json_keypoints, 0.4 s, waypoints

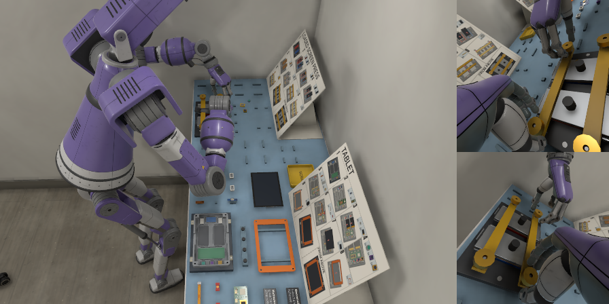R 396 -2 55, 0 0 -100, 64 77 0, 38, tips 15 20 124, 23 73 125, 7 74 125, -10 40 66. L 487 165 54, 0 1 -100, -34 94 1, 38, tips 15 -21 124, 24 -73 125, 6 -74 125, -10 -41 66. Base. Camera -151 -986 1112, 34 58 -74, 86 -51 0
{"right": {"points": [396.2, -2.0, 174.7, 377.6, -24.4, 54.8, 414.5, 20.1, 54.7], "thumb": [15.1, 20.4, 124.5], "index": [23.3, 72.8, 125.0], "middle": [6.5, 73.7, 125.0], "ring": [-10.1, 40.1, 66.3]}, "left": {"points": [486.1, 164.3, 174.3, 476.9, 192.3, 54.5, 496.3, 138.0, 54.2], "thumb": [15.2, -20.6, 124.1], "index": [23.8, -72.9, 125.2], "middle": [6.0, -73.7, 124.9], "ring": [-10.3, -40.6, 66.3]}, "base": [0.0, 0.0, 0.000]}

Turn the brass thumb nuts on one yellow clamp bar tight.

{"right": {"points": [392.0, -6.9, 174.7, 380.8, -20.7, 54.7, 403.8, 6.8, 54.8], "thumb": [15.2, 30.7, 124.1], "index": [23.4, 65.1, 124.6], "middle": [6.5, 65.3, 124.6], "ring": [-10.1, 40.5, 66.2]}, "left": {"points": [486.3, 172.3, 174.2, 480.4, 189.9, 54.2, 492.6, 155.3, 54.2], "thumb": [15.3, -29.9, 124.1], "index": [23.9, -64.0, 125.3], "middle": [6.0, -64.8, 125.0], "ring": [-10.3, -40.6, 66.4]}, "base": [0.1, -0.1, 0.000]}
